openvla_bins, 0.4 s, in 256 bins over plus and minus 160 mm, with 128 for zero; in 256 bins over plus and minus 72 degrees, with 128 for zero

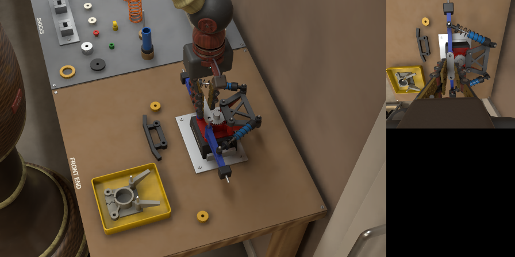R 26 -56 1319, -2 58 82, 95 -23 19, 17. Camera 1191, 2 -58 -82

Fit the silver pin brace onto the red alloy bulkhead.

128 133 135 128 128 128 18
